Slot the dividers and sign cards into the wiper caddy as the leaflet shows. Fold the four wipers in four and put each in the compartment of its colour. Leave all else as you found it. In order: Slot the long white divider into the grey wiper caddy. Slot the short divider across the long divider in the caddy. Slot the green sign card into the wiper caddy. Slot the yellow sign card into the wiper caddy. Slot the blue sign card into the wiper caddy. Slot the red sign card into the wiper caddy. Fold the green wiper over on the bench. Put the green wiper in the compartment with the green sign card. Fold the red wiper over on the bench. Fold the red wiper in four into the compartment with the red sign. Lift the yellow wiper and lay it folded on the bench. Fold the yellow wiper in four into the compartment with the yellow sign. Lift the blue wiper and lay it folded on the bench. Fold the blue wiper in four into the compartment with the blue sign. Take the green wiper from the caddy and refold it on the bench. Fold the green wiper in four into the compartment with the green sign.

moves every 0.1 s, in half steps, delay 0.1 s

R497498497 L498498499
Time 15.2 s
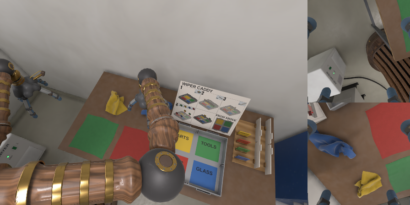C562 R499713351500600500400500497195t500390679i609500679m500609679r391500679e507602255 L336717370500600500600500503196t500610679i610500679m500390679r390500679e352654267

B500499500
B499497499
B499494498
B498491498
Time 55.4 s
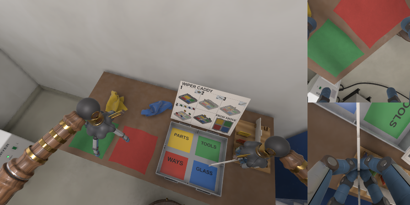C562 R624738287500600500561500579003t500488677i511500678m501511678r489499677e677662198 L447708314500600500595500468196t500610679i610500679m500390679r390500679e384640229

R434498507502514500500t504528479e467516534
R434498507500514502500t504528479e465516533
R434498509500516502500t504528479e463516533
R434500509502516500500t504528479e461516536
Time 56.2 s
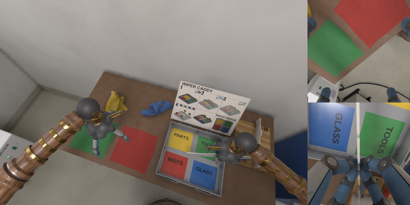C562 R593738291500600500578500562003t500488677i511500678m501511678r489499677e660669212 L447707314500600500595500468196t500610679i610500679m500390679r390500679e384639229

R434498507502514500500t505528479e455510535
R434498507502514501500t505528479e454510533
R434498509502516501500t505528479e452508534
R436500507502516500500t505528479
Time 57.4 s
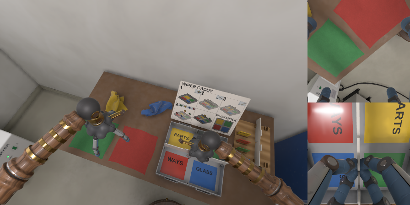C562 R566749296500600501590500544003t500488677i511500678m501511678r489499677e641675221 L447707314500600500595500468196t500610679i610500679m500390679r390500679e385639229

Rt505528479
Rt505528479
Rt505528479
R501498498500502500500t505528479
R501500498t505528479
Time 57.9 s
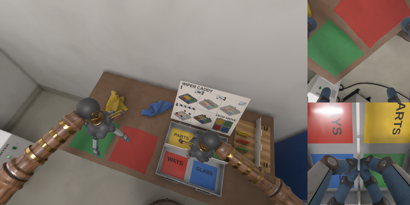C562 R566749296500600501590500544003t500488677i511500678m501511678r489499677e641676221 L447707314500600500595500468196t500610679i610500679m500390679r390500679e385639229

R500502498502500500500t505528479
R500502498t505528479
R499502496502502500500t505528479
Rt505528479
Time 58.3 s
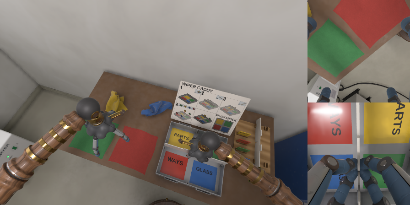C562 R566750296500600502590499544003t500488677i511500678m501511678r489499677e641676221 L447707314500600500595500468196t500610679i610500679m500390679r390500679e385639229

Rt505528479m492463470
R501498498t505528479
Rt505528479
Rt505528479
Rt505528479
R501498498t505528479
R501500498t505528479
R501502498t505528479r530515477
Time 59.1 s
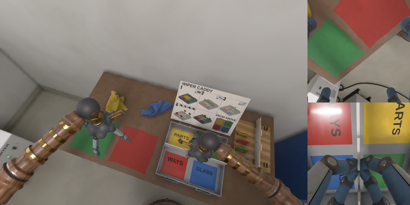C562 R566750296500600502590499543003t500488677i511500678m501511678r489499677e640676221 L447707314500600500595500468196t500610679i610500679m500390679r390500679e385639229

R501504498t505528479
R500504498t505528479
R500504498t505528479
R501506498t505528479
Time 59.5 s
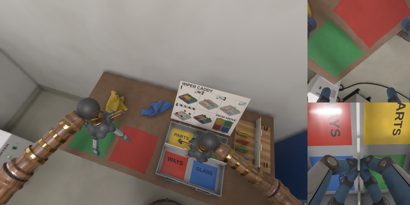C562 R566751296500600502590499543003t500488677i511500678m501511678r489499677e640677221 L447707314500600500595500468196t500610679i610500679m500390679r390500679e385639229

R501506498t505528479
R501506498t505528479
R501504498t505528479
R501502498t505528479
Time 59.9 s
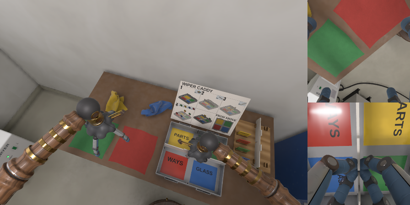C562 R566753296500600502590499543003t500488677i511500678m501511678r489499677e639677220 L447707314500600500595500468196t500610679i610500679m500390679r390500679e385639229

Rt505528479
Rt505528479
Rt505528479
Rt505528479
Rt505528479
Rt505528479
R501500498t505528479
R501502498t505528479
R501506498t505528479
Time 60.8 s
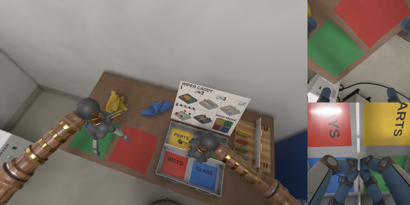C562 R566754296500600502590499543003t500488677i511500678m501511678r489499677e639677220 L447707314500600500595500468196t500610679i610500679m500390679r390500679e385639229

R501510498t505528479
R501512498t505528479
R501512498t505528479
R501514498t505528479e497498505
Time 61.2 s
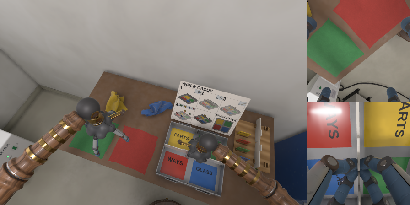C562 R566756296500600502590499543003t500488677i511500678m501511678r489499677e638678220 L447707314500600500595500468196t500610679i610500679m500390679r390500679e385639229

R501514498t505528479
R501512498t505528479r530514477
R501514498t505528479
R501514498t505528479
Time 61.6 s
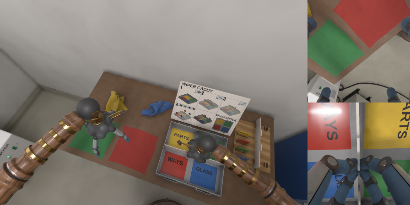C562 R566760296500600502590499543003t500488677i511500678m501511678r489499677e638679219 L447707314500600500595500468196t500610679i610500679m500390679r390500679e385639229

R501514498t505528479
R501512498t505528479
R501510498t505528479
R501508498t505528479
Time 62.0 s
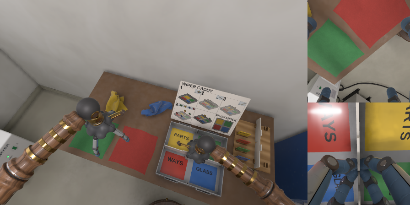C562 R566763296500600502590499543003t500488677i511500678m501511678r489499677e637680219 L447707314500600500595500468196t500610679i610500679m500390679r390500679e385639229

R501504498t505528479
Rt505528479
R501500498t505528479
Rt505528479
Rt505528479
Rt504523484i465487472m496469478r526510482
Rt502509495i486496492m497488493r510504495
Rt500499500i501500500m500501500r499500500
Rt500499500
R501502498t500499499i501499499m499501499r498501499
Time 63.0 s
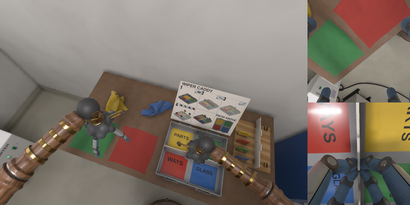C562 R566764296500600502590499543008t500486678i513501679m502513678r487498678e637680219 L447707314500600500595500468196t500610679i610500679m500390679r390500679e385639229

Rt500498499i501499499m499501499r498501499
Rt500495500i506499500m499506500r495501500
Rt500487501i514499500m499514500r487502501
Rt500484501i515499501m499515501r485502502
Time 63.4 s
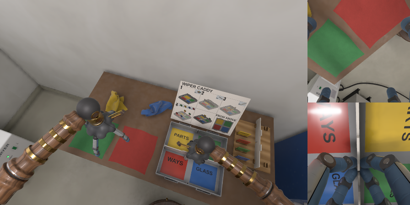C562 R566765296500600502590499543019t500480678i519500678m501519678r482499677e637680219 L447708314500600500595500468196t500610679i610500679m500390679r390500679e385639229

Rt500492501i509500501m499510501r490501502
Rt500499501m500504501r496500501
hold
hold
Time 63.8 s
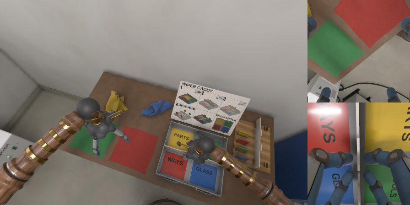C562 R566764296500600502590499543037t500472679i528500679m500528679r472500679e637680219 L447707314500600500595500468196t500610679i610500679m500390679r390500679e385639229

hold
R501490498m500499500
R501476498
R501456498e509484514
R501440498e514480517
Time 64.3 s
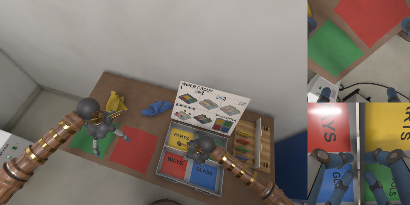C562 R566761296500600502590499543036t500472679i528500679m500528679r472500679e638679219 L447707314500600500595500468196t500610679i610500679m500390679r390500679e385639229

R514430499e519480512
R526430498500498500500e525478509
R539452499500486500500
R549478501498474499500
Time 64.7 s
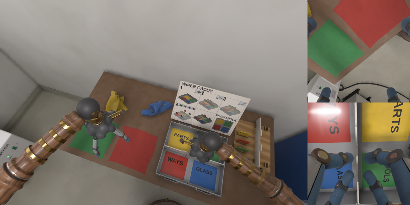C562 R570746296500600503589498545036t500472679i528500679m500527679r472500679e645674220 L447707314500600500595500468196t500610679i610500679m500390679r390500679e384639229

R562492500498468499500
R574496501498468500500e547474491
R579496502498468500500e549472489
R581494502500468498500e544472488
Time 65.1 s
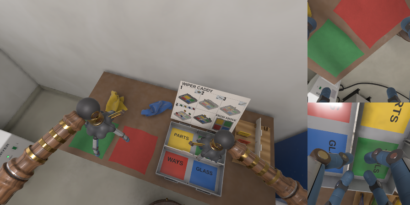C562 R584745297500600502576499565036t500472679i528500679m500527679r472500679e655669217 L447708314500600500595500468196t500610679i610500679m500390679r390500679e384640229

R578496500500468500500e542472488
R578496500498468500500
R579496502498468499500
R581494502500470498500
